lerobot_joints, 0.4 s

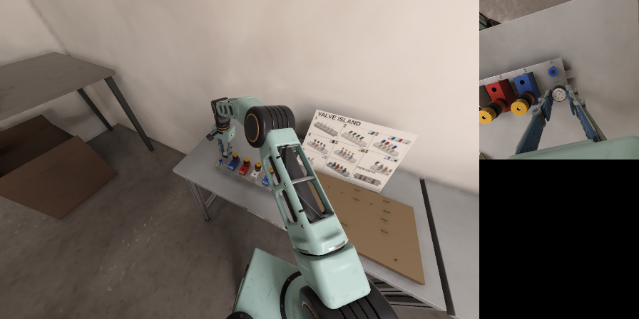R joints -40 65 12 54 -12 63 56, 497 470 49, 0 0 -100, 9 100 0, 31. Torso joints 436. Base. Head 24 50. Camera -10 166 694, 59 26 -77, 40 -92 0
{"j1.pos": -40.0, "j2.pos": 64.5, "j3.pos": 11.7, "j4.pos": 54.0, "j5.pos": -11.9, "j6.pos": 62.6, "j7.pos": 55.7, "grip.pos": 23, "t1.pos": 436.3, "forward.pos": 0.0, "left.pos": 0.0, "turn_left.pos": 0.0, "pan.pos": 23.7, "tilt.pos": 50.1}

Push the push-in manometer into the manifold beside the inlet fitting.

{"j1.pos": -40.1, "j2.pos": 65.4, "j3.pos": 11.5, "j4.pos": 54.0, "j5.pos": -11.9, "j6.pos": 61.7, "j7.pos": 55.7, "grip.pos": 16, "t1.pos": 436.3, "forward.pos": -0.1, "left.pos": -0.2, "turn_left.pos": 0.0, "pan.pos": 23.7, "tilt.pos": 50.1}
